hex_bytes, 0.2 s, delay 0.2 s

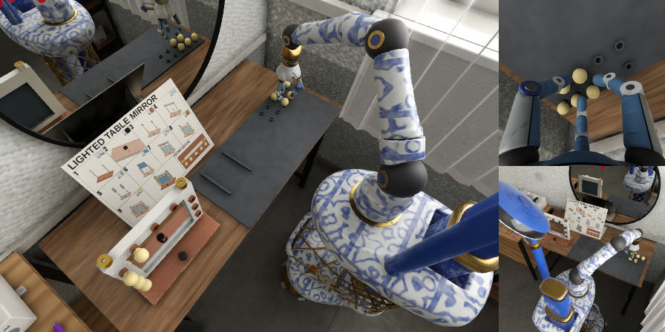R 149 817 826, 1 100 -1, -98 1 22, 40, tips 0 -28 147, 24 14 147, -24 14 146. Base. Camera 905, 0 86 51, 100 0 0

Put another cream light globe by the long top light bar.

7F87FA7FB7F180A7F7B84800800800800800800800800800800800800
